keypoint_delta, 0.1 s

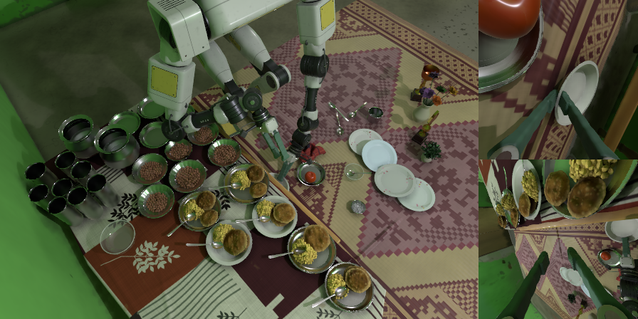R 89 1135 705, 41 76 -51, -47 65 59, 41. L 118 1592 844, -41 76 -51, -48 -65 -59, 2. Camera 1620, -6 85 52, 100 6 0

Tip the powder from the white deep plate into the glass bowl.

L507492499499498499494493493
